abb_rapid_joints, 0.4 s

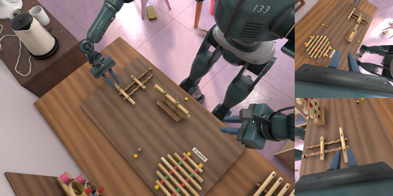R joints 73 51 -90 61 -47 71 -94, 539 -276 902, 0 70 -72, 100 0 0, 20. L joints 97 71 -81 113 -65 72 -30, 431 214 1115, 18 -55 -81, -95 -30 0, 25. Torso joints 421. Base. Camera 679 217 1721, -21 -36 -91, -72 68 -10
T_ROB_R: MoveAbsJ [73.4,50.8,-90.0,61.5,-46.7,70.5,-93.7], vmax, fine, tool0;
T_ROB_R: g_MoveTo 19.9;
T_ROB_L: MoveAbsJ [96.9,70.8,-81.2,113.3,-64.6,71.9,-29.6], vmax, fine, tool0;
T_ROB_L: g_MoveTo 25.1;
Set_torso [421.4];
Set_base [0.0,0.0,0.0];

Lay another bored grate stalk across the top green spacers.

T_ROB_R: MoveAbsJ [72.1,49.8,-90.0,60.8,-46.8,69.3,-94.4], vmax, fine, tool0;
Set_base [-0.2,0.0,0.0];
